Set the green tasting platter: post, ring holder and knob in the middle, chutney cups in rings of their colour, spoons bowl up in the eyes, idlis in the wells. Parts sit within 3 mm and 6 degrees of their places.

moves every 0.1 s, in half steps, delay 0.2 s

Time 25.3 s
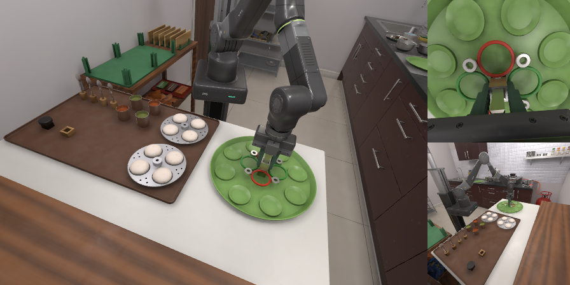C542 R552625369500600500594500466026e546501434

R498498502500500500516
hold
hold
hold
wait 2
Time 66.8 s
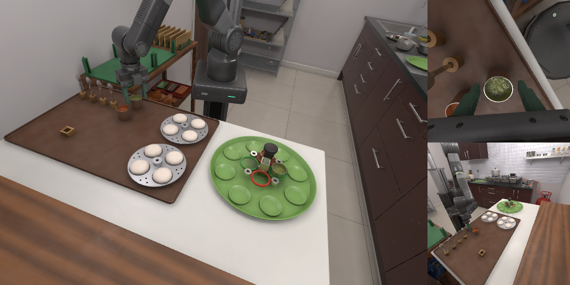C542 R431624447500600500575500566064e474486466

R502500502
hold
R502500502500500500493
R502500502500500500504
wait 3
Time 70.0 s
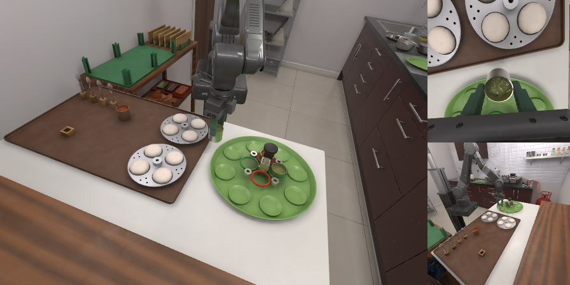C542 R517611389499600500543500590046e528484449

R581506447498490500500
R568506454500490500500
R549506466500492498500
R532504479
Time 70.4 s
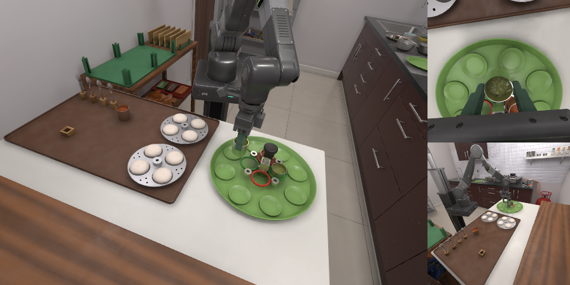C542 R535613377499600500536500593046e537490443

R515500491
hold
hold
hold
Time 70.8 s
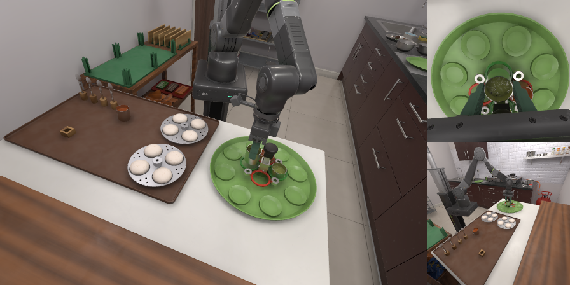C542 R542614372500600500533499594046e539492441

hold
hold
R496498504
hold
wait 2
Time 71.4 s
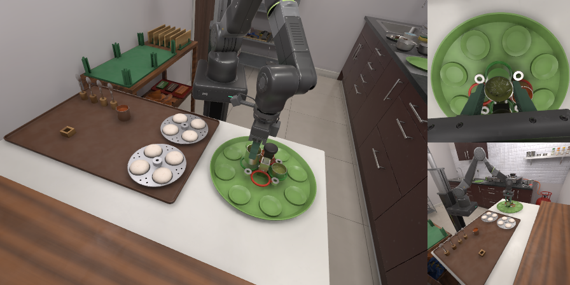C542 R541614373500600500533499594046e538492441

R500506504
R500516504
R498522504
R498524502
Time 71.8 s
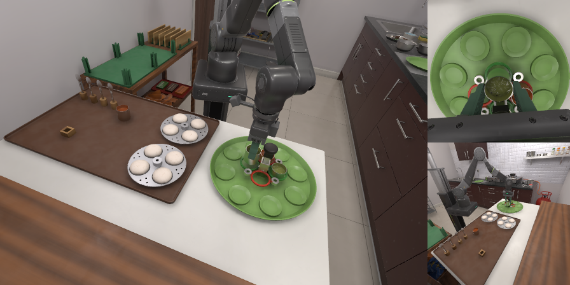C542 R541615373500600500533500594046e539493440

R500528502
R500532502
R500528502
R500518500
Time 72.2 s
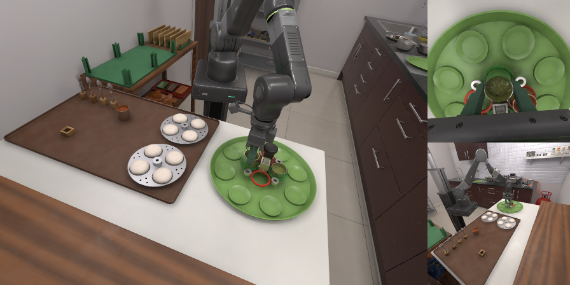C542 R541622373500600501533499594046e540496437

R500508502
hold
hold
R500500502500500500512
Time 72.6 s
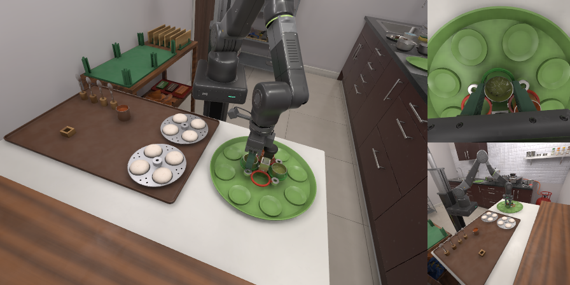C542 R541624373500600500533500594046e540497436

hold
hold
hold
hold
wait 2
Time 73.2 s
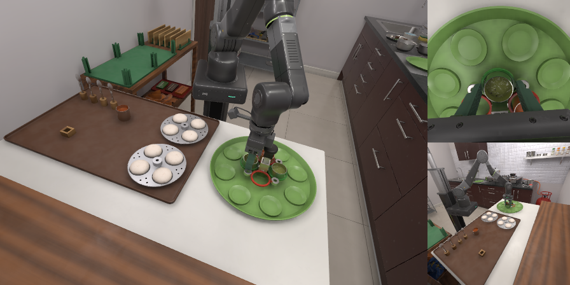C542 R541625373500600500533500594058e540498435

hold
R498482502
R496464504500498500506
R477446512
R452440522498496500500
R425452536500494500500
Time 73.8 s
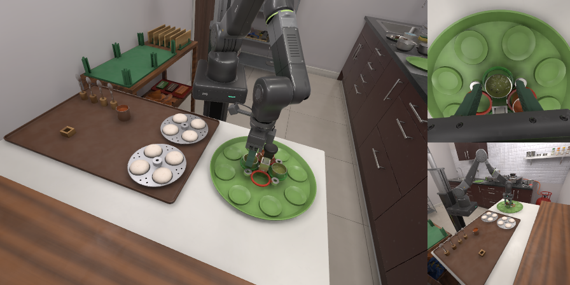C542 R539618374500600500533500595064e538494439

R408470546500492500500
R399484549500494500500
R397490551500494500500
R397498549500494502500
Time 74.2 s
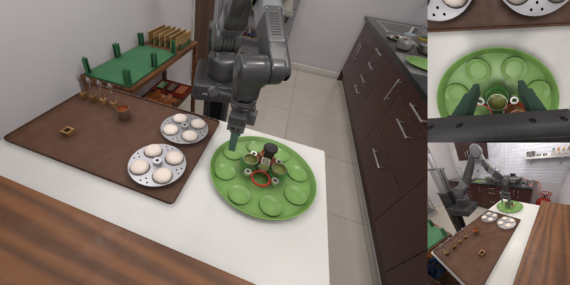C542 R521611382501600500528500596064e528486447

R397502549500492502500
R397506549502492500500
R397506551500494500500
R397506551500494502500
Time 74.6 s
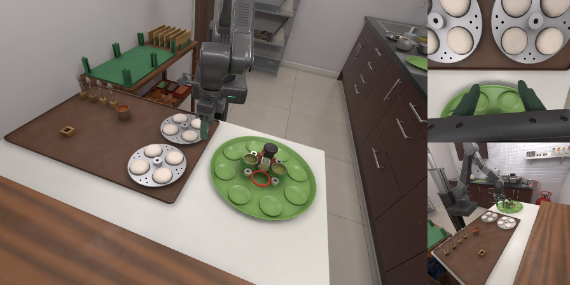C542 R499611392501600500523500597064e517483451

R397502549500494502500
R397502549500494502500
R397502549500492502500
R399504551502492502500
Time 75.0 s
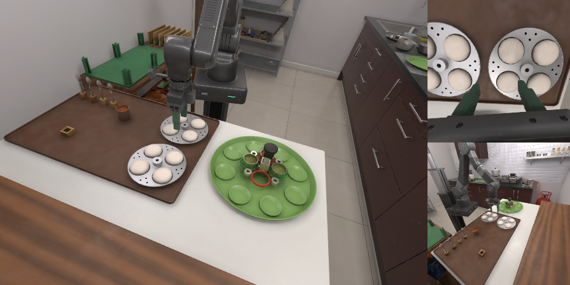C542 R476612403501600500518500598064e505482454

R399504551502494500500
R399504549500494500500
R397506549500494502500
R397506549500494502500
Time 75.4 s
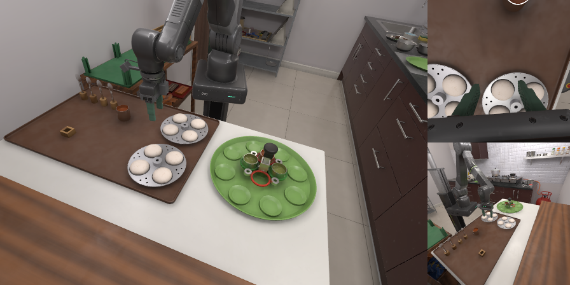C542 R454613413501600500513500599064e493483457

R401508550500494502500
R410508544500494502500
R420506539500494502500
R441504529
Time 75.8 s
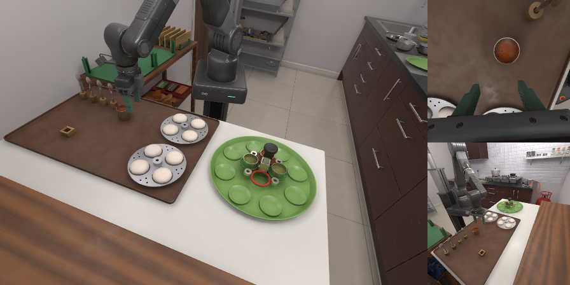C542 R433615423501600500508500600064e481486459

R464502519502498502500
R485500509
R496500504500500500500
hold
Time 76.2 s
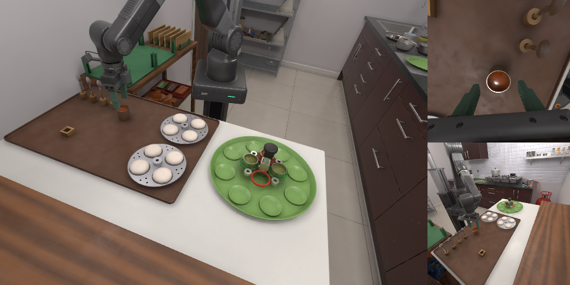C542 R423616427500600500506500600064e475488460

hold
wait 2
R504498500
R506498501
hold
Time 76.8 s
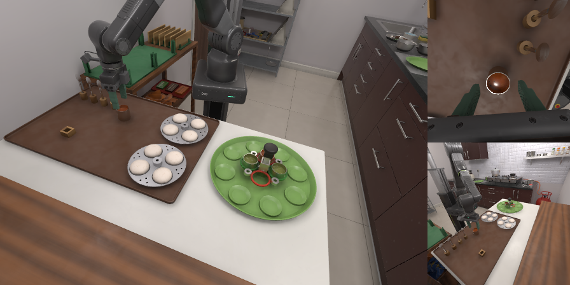C542 R423616427500600500506500600064e475488460

hold
R502498500
hold
R504508500
R506526501
R504536500
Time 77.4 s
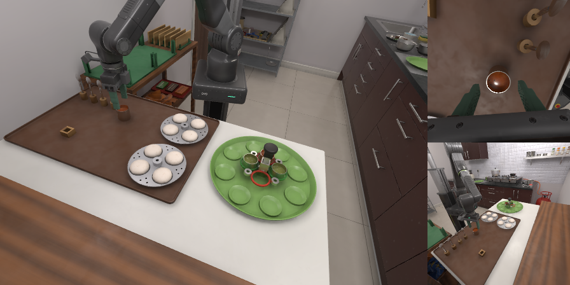C542 R424616427500600500506500600064e475488460

R502534500
R502524500
hold
hold
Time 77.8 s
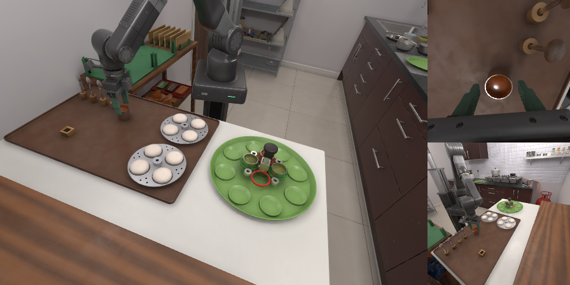C542 R424624427500600500506500600064e472492456

R502498502500500500476
hold
hold
hold
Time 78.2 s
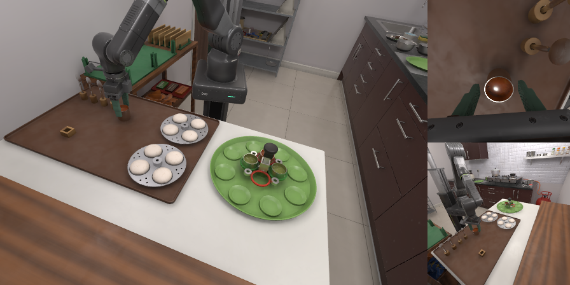C542 R424624427500600500506500600064e472492456

hold
hold
R502498502500500502495
hold
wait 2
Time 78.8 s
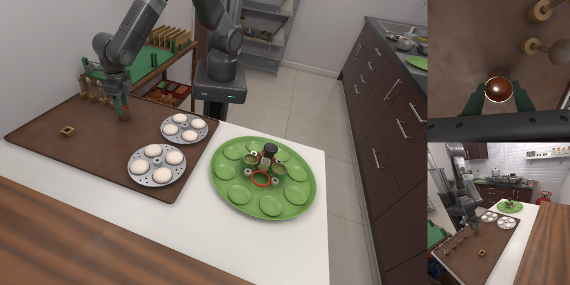C542 R424624427500600500507500600045e472492456

R512478495500492500500
R527458484500486500500
R553452468500480500500
R574458454500476500500
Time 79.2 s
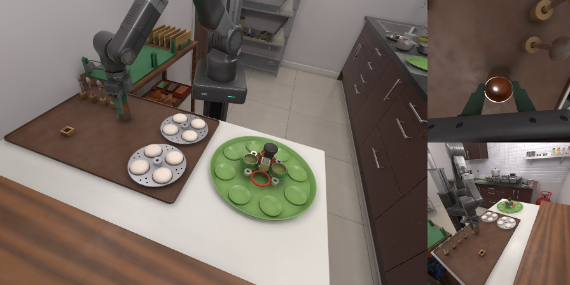C542 R427620425500600500501500600045e476489458

R587466443500474500500
R591474442500472498500
R593482442498472498500
R593486442498472500500
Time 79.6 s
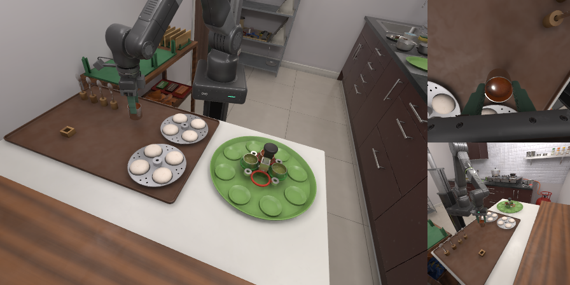C542 R444613414500600501482499598045e488485456

R593490442500472500500
R593492442500474498500
R594492440498474498500
R594494440498472500500
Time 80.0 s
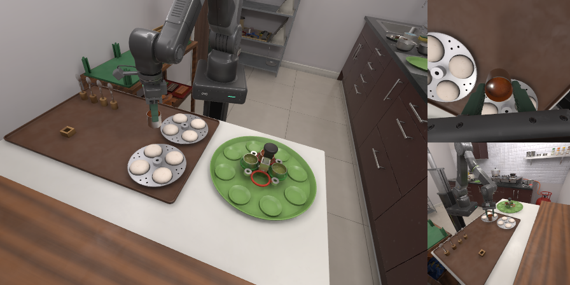C542 R464611401500600501462499593045e499484453

R593496442500472500500
R593496442500474500500
R593496442500474498500
R593496442498472498500
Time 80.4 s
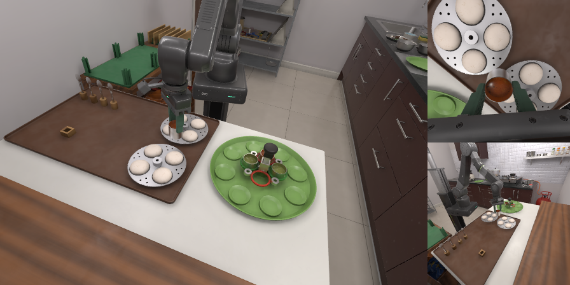C542 R484610388499600501444499583045e510485448

R591498442498472500500
R592498440498472500500
R593498442500474498500
R593498442500474498500
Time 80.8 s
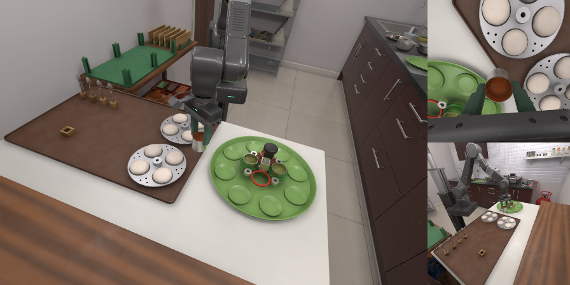C542 R504610375499600500428500570045e520489442

R591498442500472500500
R591498444498472500500
R595500446498474500500
R596504454500474498500
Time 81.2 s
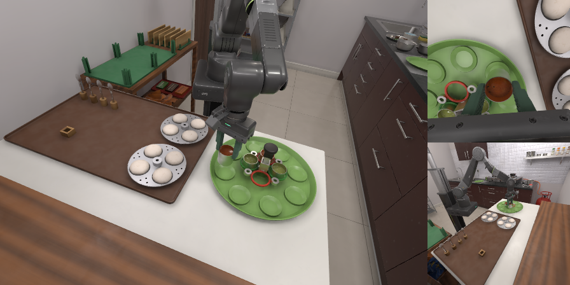C542 R527610361500600500414500552045e530495436

R591510474500476498500
R579512493498478500500
R556510507498484500500
R533506513500490500500
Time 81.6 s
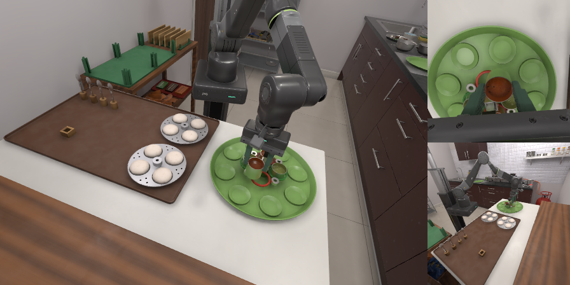C542 R544612356500600500407500537045e540500433

R513504511
R504500504
hold
hold
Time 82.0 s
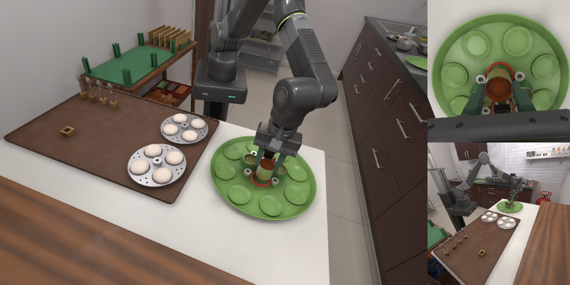C542 R549614358500600500406499533045e543501433

hold
hold
R496496502
hold
R496498504
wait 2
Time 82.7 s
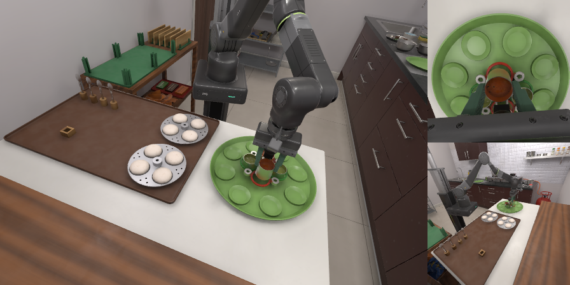C542 R548613358500600500406500533045e542501433

hold
R498506502
R496516502
R496522502
R498524502
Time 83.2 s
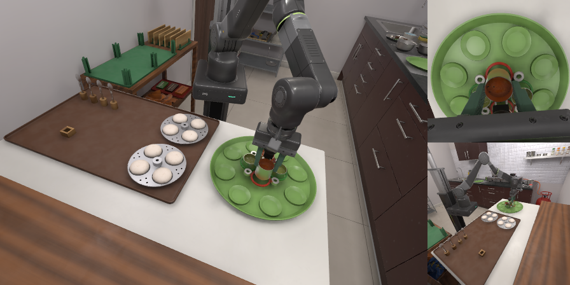C542 R548615358500600500406500533045e543501432

R500530502
R500532502
R500526502
R500518502
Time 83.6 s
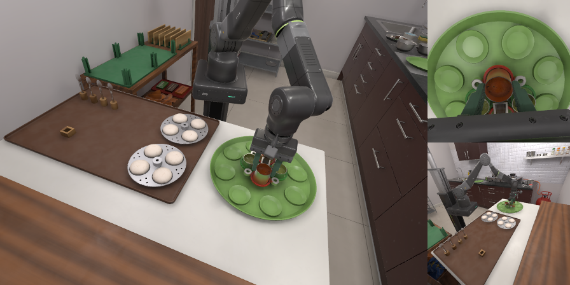C542 R548621358500600500406499533045e543504430

R500508502
hold
R498498502
hold
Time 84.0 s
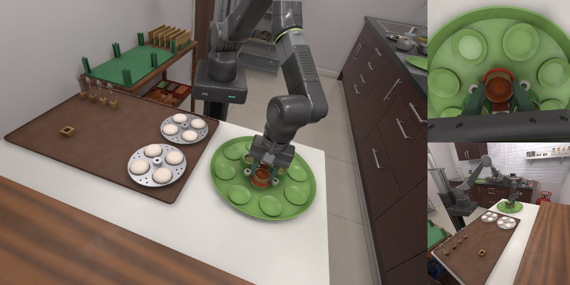C542 R548625358500600500406500533045e544506429

R498498502500500500513
hold
hold
hold
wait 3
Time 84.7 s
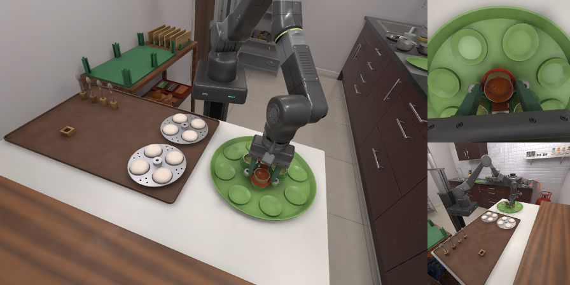C542 R548625358500600500406500533058e544506429

hold
R500482502
R496464504500500498468
R475444508498508498500
R451438514500518500500
R425446528500524500500
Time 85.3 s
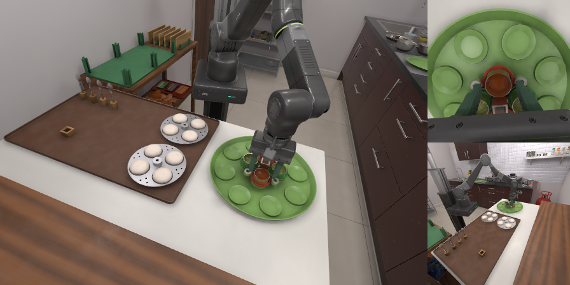C542 R546618359500600500406500535058e541502432

R410462542500526500500
R403474552500526500500
R405484556500526502500
R405490558500526502500
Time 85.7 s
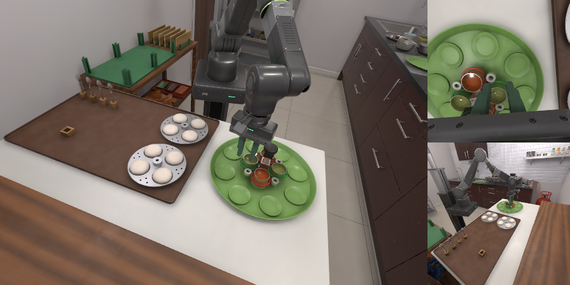C542 R528609366501600500415501552026e531492439

R404492560502526500500
R406494562502526500500
R406494562500526500500
R406494560500526502500
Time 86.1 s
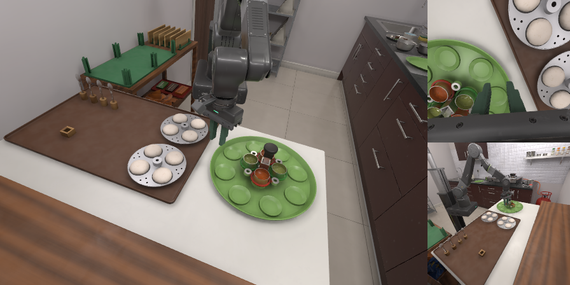C542 R507608379501600500426500568026e521486446

R404494560500526502500
R405494558500526500500
R405492558500528500500
R407492558502526502500
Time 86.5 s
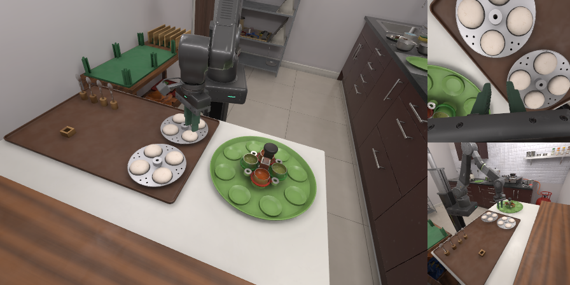C542 R487606391501600499441501581026e511482452

R407492558502526502500
R407492558500526500500
R404492560500526500500
R404490560500526502500
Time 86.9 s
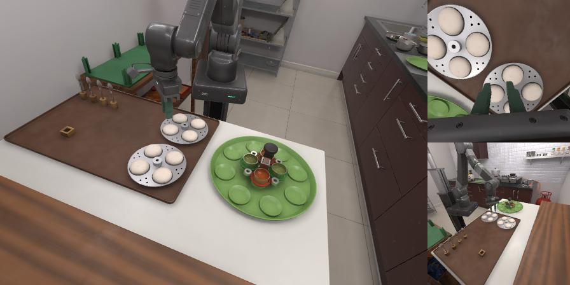C542 R466605403501600500459501591026e502480458

R407490558502526502500
R407488558502526502500
R407488558500526500500
R407488558500526500500
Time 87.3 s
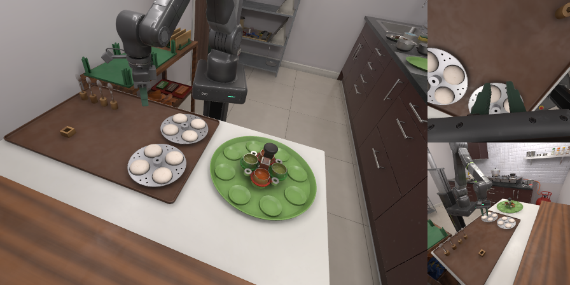C542 R443603417500600500480500598026e492480463

R406490560502526502500
R407492558502526502500
R409492558500526502500
R409494558500526502500
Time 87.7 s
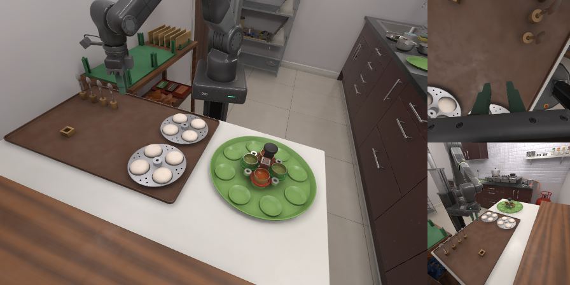C542 R425601428500600500497500600026e482481467

R406496560500526500500
R406498560500526500500
R409500558500526502500
R417502553502524502500
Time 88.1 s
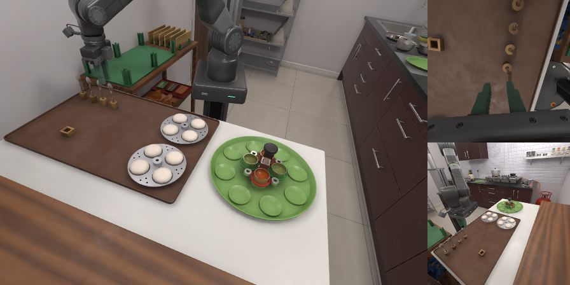C542 R404601440501600499516501599026e470485471

R428504544502520500500
R447504532500516500500
R468502521500510502500
R487500511
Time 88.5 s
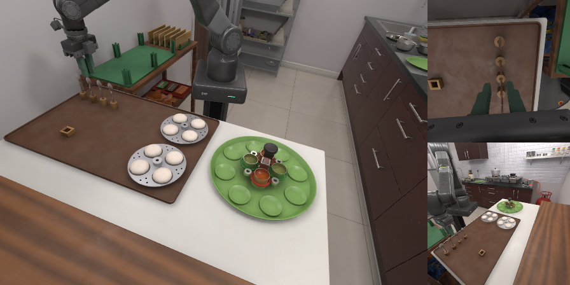C542 R388602449501600500531500595026e460490474

R498498504
hold
hold
hold
hold
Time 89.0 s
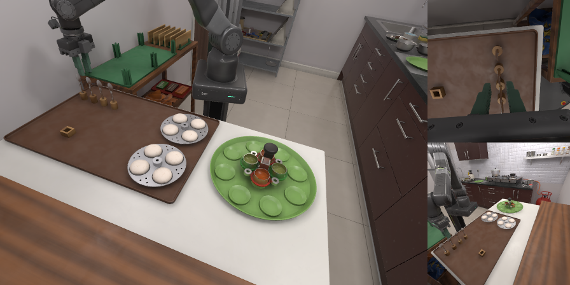C542 R386602451500600500533500594026e459491474

R506500499
hold
R504498500
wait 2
R500522502
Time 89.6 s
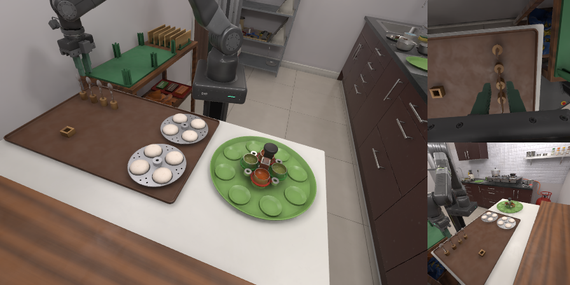C542 R386602450500600500533500594026e460491474

R500548504500502500500
R500564504
R502566502
R502556500
R502540500
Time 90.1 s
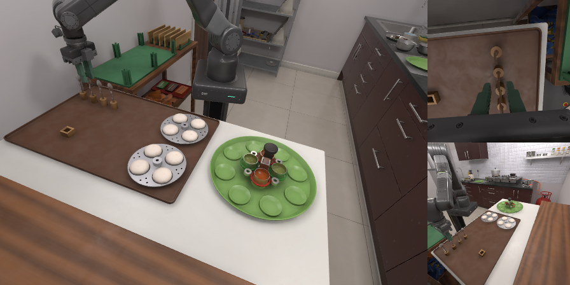C542 R386612451500600500534500594026e454496472

R502520500
hold
hold
R502498500500500500474
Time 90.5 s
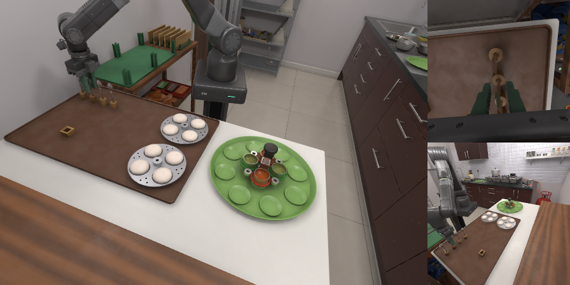C542 R386620451500600500534500594026e452499470

hold
hold
hold
hold
hold
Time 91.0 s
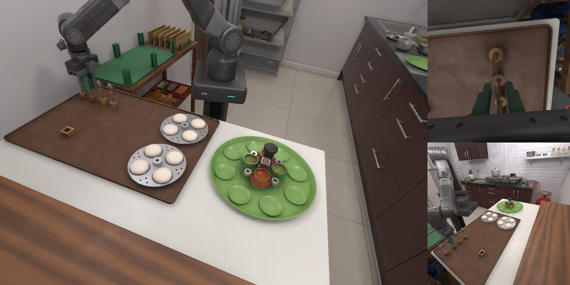C542 R386620451500600500534500594006e452499470

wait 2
R502482502
R502464502
R502448502
R504438496500502500500
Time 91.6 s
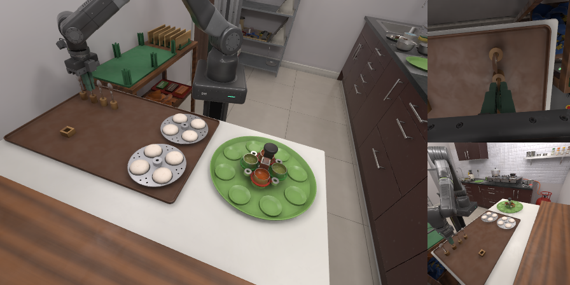C542 R386616451500600500534500594005e453497471

R512430477500512500500
R524430456500526500500
R544444436500534500500
R565460425500536500500
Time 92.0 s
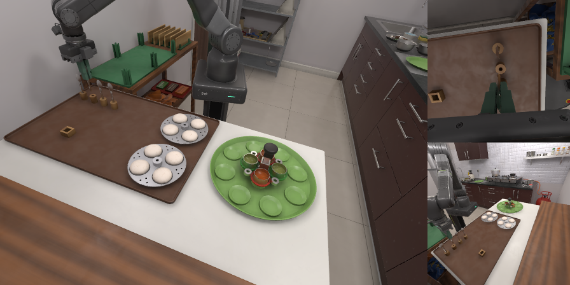C542 R389603446500600500543500590005e460491472

R583476425500536500500
R590486432500536500500
R596494440498536500500
R599496444498538498500
